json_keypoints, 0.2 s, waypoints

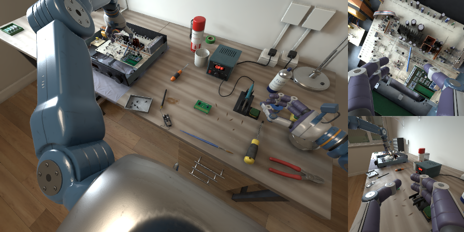R 518 -81 180, 41 90 -17, 91 -42 0, 19, tips 0 -18 145, 12 17 147, -12 18 147. L 620 653 113, 19 22 -96, 43 -89 -12, 74, tips 0 48 146, 12 -44 146, -12 -44 147. Camera 134 36 548, 44 27 -86, 52 -86 -1
{"right": {"points": [468.5, -188.1, 200.2, 499.9, -72.5, 179.6, 535.1, -88.5, 179.5], "thumb": [0.0, -18.2, 145.5], "index": [11.5, 17.5, 146.7], "middle": [-11.5, 17.7, 146.7]}, "left": {"points": [597.0, 626.2, 227.4, 640.4, 610.7, 106.9, 599.7, 695.0, 118.3], "thumb": [0.0, 47.6, 145.7], "index": [11.5, -43.7, 146.5], "middle": [-11.5, -43.7, 146.5]}}

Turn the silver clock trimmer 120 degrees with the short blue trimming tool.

{"right": {"points": [468.3, -187.9, 200.0, 499.8, -72.3, 179.6, 535.1, -88.5, 179.5], "thumb": [0.0, -18.9, 145.2], "index": [11.5, 18.2, 146.2], "middle": [-11.5, 18.4, 146.2]}, "left": {"points": [597.1, 626.2, 226.1, 639.3, 612.9, 106.0, 600.9, 692.5, 116.7], "thumb": [0.0, 44.6, 144.7], "index": [11.5, -40.7, 141.5], "middle": [-11.5, -40.7, 141.5]}}
